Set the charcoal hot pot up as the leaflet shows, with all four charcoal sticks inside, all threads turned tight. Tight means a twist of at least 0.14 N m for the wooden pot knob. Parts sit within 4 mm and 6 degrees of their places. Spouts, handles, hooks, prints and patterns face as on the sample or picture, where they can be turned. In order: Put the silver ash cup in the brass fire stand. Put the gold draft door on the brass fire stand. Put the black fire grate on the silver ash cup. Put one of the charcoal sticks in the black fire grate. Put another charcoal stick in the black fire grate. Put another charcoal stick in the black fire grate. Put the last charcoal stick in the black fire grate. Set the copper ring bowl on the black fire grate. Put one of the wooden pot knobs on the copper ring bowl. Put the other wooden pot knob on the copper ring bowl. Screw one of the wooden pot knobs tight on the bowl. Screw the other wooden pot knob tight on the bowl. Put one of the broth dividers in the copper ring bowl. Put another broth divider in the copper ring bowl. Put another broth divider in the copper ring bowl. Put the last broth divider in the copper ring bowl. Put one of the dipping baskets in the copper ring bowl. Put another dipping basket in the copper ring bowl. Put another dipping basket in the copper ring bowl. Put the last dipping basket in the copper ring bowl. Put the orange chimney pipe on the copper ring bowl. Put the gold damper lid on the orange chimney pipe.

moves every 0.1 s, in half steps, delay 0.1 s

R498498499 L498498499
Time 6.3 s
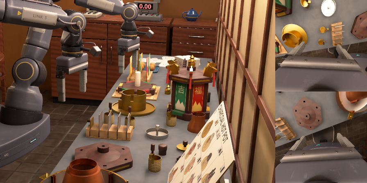C515 R454588571500600500461500408110e390514528 L494589670500600500460500408110e418511672

R498494499 L498492499
R498480499e500482500 L497480500e500482500
R496464499e500464500 L496462499e500464500
R496448499e498452499 L496448499e500452500
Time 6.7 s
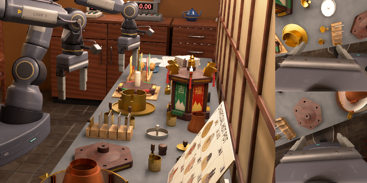C515 R454585571500600500461500408110e390513528 L494586670500600500460500408110e418510672

R496446499e498454499 L498446499e500454500
R498448499e500456500 L498448499e500456500
R498454499e500456500 L498452499e500456500
R498458499e502456501 L498456499e500456500
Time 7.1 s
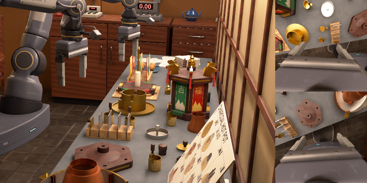C515 R454575571500600500460500408110e390503528 L494576670500600500460500408110e418500672

R497466500e503458500 L497466500e503458500
Re503472500 L496484499e503472500
hold
R497500498
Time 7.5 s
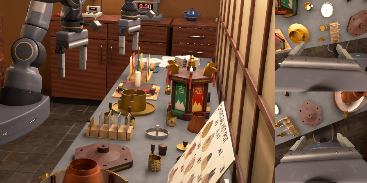C515 R454569571500600500461500408110e390495528 L494570670500600500460500408110e418492672

hold
hold
hold
B500503501
B501510503
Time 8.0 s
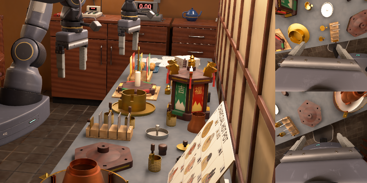C515 R454569571500600500461500408110e390495528 L494571670500600500460500408110e418492672

L499498502 B502518505
B503526508
B504534510
B504541512
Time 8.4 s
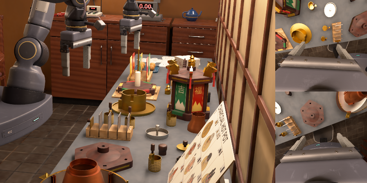C515 R458569577500600500462500408110e394495534 L496570677500600500462500408110e420492678

B505548514
B505554516
B506559517
B506564519
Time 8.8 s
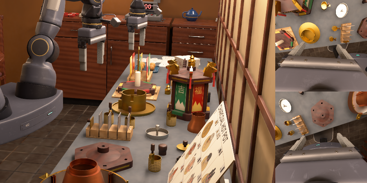C515 R468569598500600500465500406110e406495552 L502570700500600500465500406110e427492697

B507567520
B507570521
B507573522
B507575522
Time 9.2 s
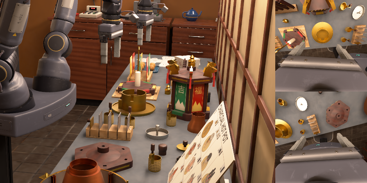C515 R481569628500600500471500404110e422495579 L510570731500600500471500404110e435492724

B507575522
B507576522
B507573522
B507571521
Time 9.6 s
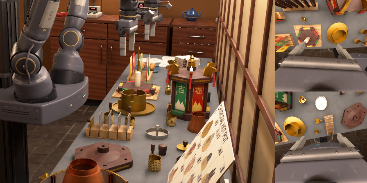C515 R493569659500600500476500403110e438495610 L516570764500600500476500403110e441492756

B506568520
B506563519
B506560518
B506554516
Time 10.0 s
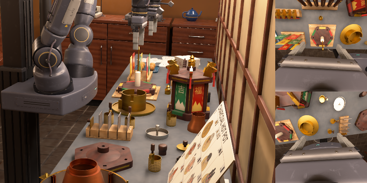C515 R504569696500600500483500402110e451495640 L520570802500600500483500402110e446492785

B505549514
B504541512
B503534510
B503527508
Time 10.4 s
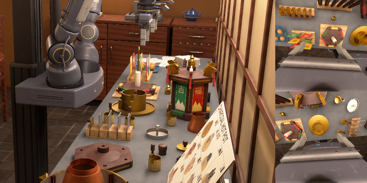C515 R510569720500600500487500401110e460495661 L522571827500600500487500401110e448492807

B502519506
B501511503
hold
hold
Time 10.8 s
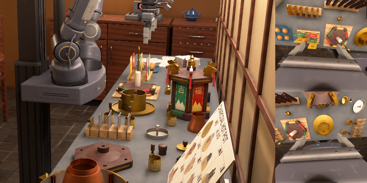C515 R513569730500600500489500401110e463495671 L522571837500600500489500401110e448492816

hold
hold
hold
hold
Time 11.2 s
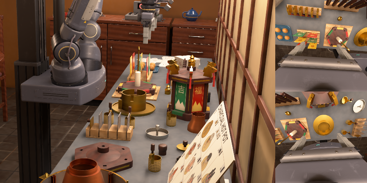C515 R512569730500600500489500401110e463495671 L522570837500600500489500401110e449492816

hold
R502512478500500500460
R505530455500500500460
R510550426500498500460
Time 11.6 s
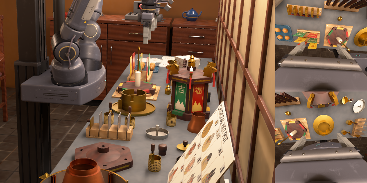C515 R512569730500600500489500401110e463495670 L522570837500600500489500401110e449492816

R511562409500498500460
R515568397500498500460
R516574393501498498461
R515574390
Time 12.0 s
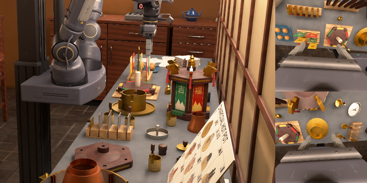C515 R516582711500600500490500401070e460496663 L522570837500600500489500401110e449492816

R514574392
R515574390500498500500
R515576390
R517574391
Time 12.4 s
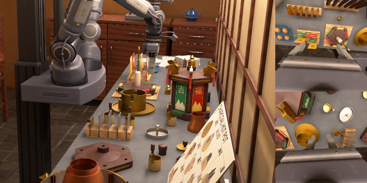C515 R519598689500600501491501400040e461499656 L522570837500600500489500401110e449492816

R516576393498498499500e525534459
R517576388
R516574393
R516566403500498500500
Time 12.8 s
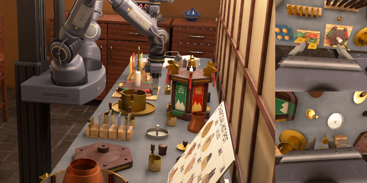C515 R523614666500600500492500400040e466505647 L522570837500600500489500401110e449492816

R513560416
R507550442
R503542467
R500522487
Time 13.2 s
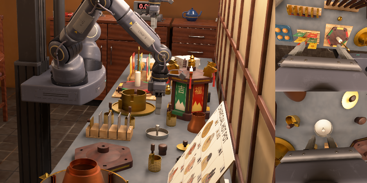C515 R526626650499600501493501400040e471514640 L522570836500600500489500401110e449492816

R498508496
hold
hold
hold
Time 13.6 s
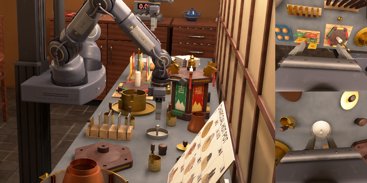C515 R526630648500600501493501400040e472515639 L522570837500600500489500401110e449492816

hold
hold
hold
R497498500
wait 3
R497516500
R497534500498500499500
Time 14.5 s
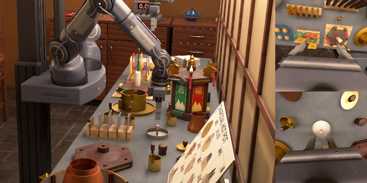C515 R526630648500600500493500400040e472515640 L522570837500600500489500401110e449492816

R498544499
R498544499
R497540498
R498534499
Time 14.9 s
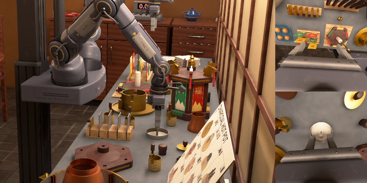C515 R526640647500600500493500400040e476519639 L522570837500600500489500401110e449492816

R499520502
hold
hold
R498498499
R498498499
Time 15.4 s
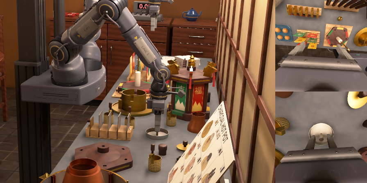C515 R526643648500600500493500400040e479522639 L522570837500600500489500401110e449492816

hold
R497498500500500500470
hold
hold
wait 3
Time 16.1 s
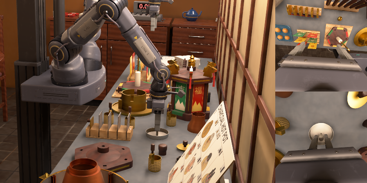C515 R526643648500600500493500400016e479522639 L522570837500600500489500401110e449492816

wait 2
R500486500500500500494
R499462502
R494442513
R487436536e469460514
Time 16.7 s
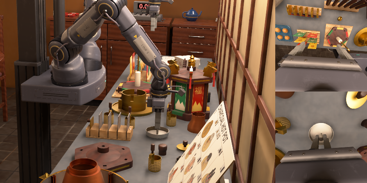C515 R526641647500600500493500400015e477520639 L522570836500600500489500401110e449492816

R479442562
R471452589
R464460607
R460462619
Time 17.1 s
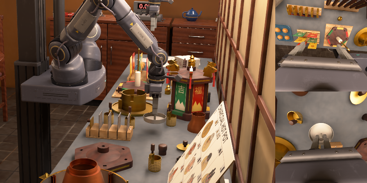C515 R522629659500600500493500400015e472512644 L522570836500600500489500401110e449492816

R459462620
R460462621
R458462625
R458468625
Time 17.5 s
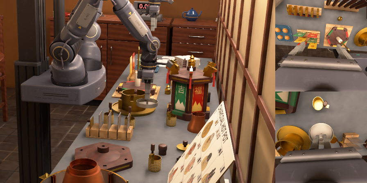C515 R514621684500600499493499400015e470504656 L522570837500600500489500401110e449492816

R458476625e514490554
R458486625
R461494611
R466498595
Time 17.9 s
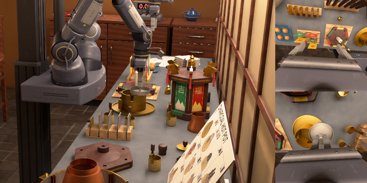C515 R506616710500600499493499400015e472501667 L522570837500600500489500401110e449492816

R475506567
R486518540
R494520518
R496512505
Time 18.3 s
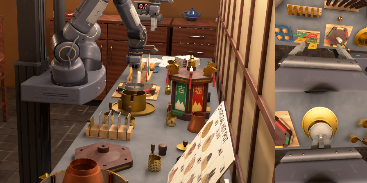C515 R500617725500600499493499400015e476502678 L522571837500600500489500401110e449492816

hold
R498498499
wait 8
R497498498
R498498496
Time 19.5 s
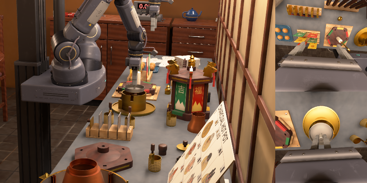C515 R500619726500600500493500400015e477502680 L522570837500600500489500401110e449492816

hold
hold
hold
R496508499
R494518498
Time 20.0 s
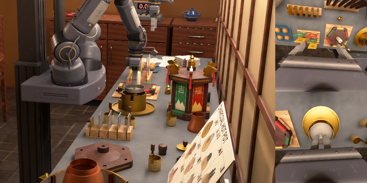C515 R500620726500600500493500400015e477502679 L522570837500600500489500401110e449492816

R495526496
R497532498
R498544499
R498554499
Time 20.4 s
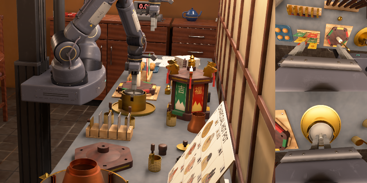C515 R500625726500600500493500400015e480504682 L522570837500600500489500401110e449492816

R498558499e535532533
R498558499e534532534
R498548499e526528531
R497532498e517520524
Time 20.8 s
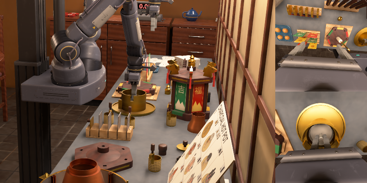C515 R500637726500600500493500400015e487510689 L522570837500600500489500401110e449492816

R497516498e509510512
R498504499e503504502
Re502504501
hold
hold
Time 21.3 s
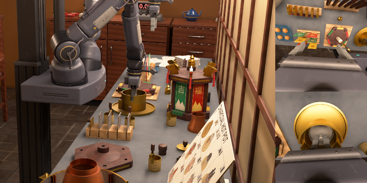C515 R500641726500600500493500400015e489513692 L522571837500600500489500401110e449492816

R498498499
hold
hold
hold
R498500499500500500525
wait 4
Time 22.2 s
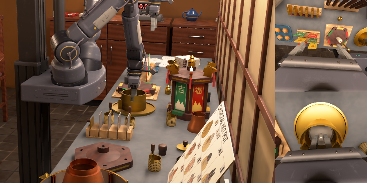C515 R500641726500600500493500400028e489513692 L522570837500600500489500401110e449492816

hold
R498490499
R498470499
R497450498
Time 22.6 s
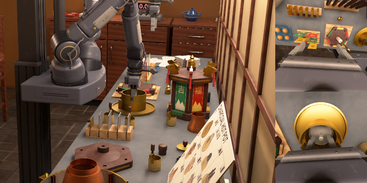C515 R500640726500600500493500400040e489512692 L522571837500600500489500401110e449492816

R497434498
R493430492
R486444479
R478462457
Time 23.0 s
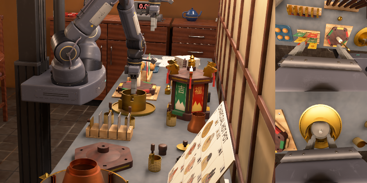C515 R499627725500600500493500400040e482506684 L522570837500600500489500401110e449492816

R467478436500502500500
R457486415
R446488397
R444488387500502500500
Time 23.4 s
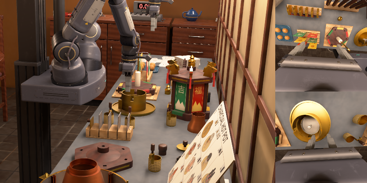C515 R493623713500600500492500400040e473500674 L522571837500600500489500401110e449492816

R442488383
R441490385500502500500
R441492385500502500500
R442494386500504500500
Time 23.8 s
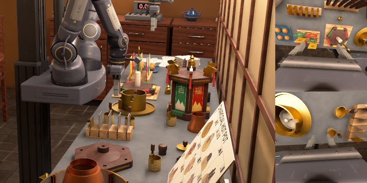C515 R481621687501600501491501400040e455495660 L522570837500600500489500401110e449492816

R442496386
R444500387
R442506386497502500500
R446508397
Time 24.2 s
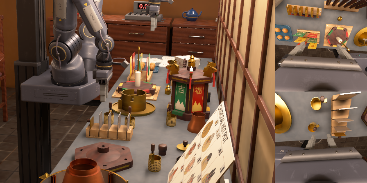C515 R470620666501600501490501401040e435492654 L522570837500600500489500401110e449492816

R455508411
R468510431500502500500
R480520454
R488522473
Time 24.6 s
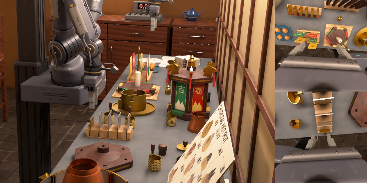C515 R461623647501600501488501401040e429492654 L522570837500600500489500401110e449492816

R496514489
R497504498
hold
hold
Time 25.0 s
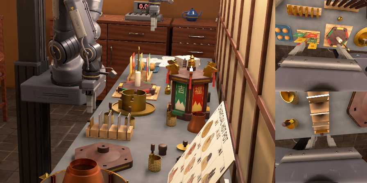C515 R460625645501600501488501401040e433493651 L522570836500600500489500401110e449492816

hold
R498498499500500500530
hold
hold
hold
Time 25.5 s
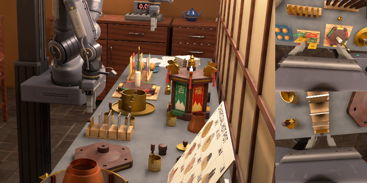C515 R460625645501600501488501401042e433493651 L522570837500600500489500401110e449492816

hold
hold
R498506499
R497520498499498502500
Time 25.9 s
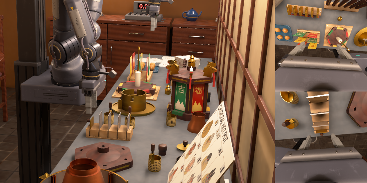C515 R460625645501600500488501401070e433493651 L522570837500600500489500401110e449492816

R497534498
R497540498
R498540499
R497536500
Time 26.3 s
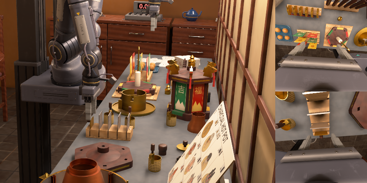C515 R460632645500600500489500401070e441497647 L522570836500600500489500401110e449492816

R497528500
R498512499
hold
hold
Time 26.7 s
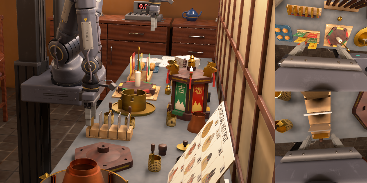C515 R460637645500600500489500401070e451501644 L522570836500600500489500401110e449492816

R497500500
hold
R497500500500500500474
hold
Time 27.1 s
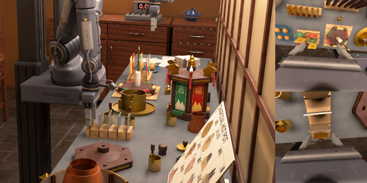C515 R459637645500600500489500401070e452501645 L522570836500600500489500401110e449492816

hold
hold
hold
hold
hold
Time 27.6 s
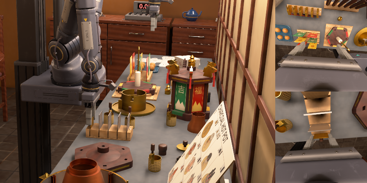C515 R459637645500600500489500401050e452501645 L522570837500600500489500401110e449492816

hold
R500490500498500499493e480494500
R500468500498500499504e437478506
R499444502e402464524
R499426504
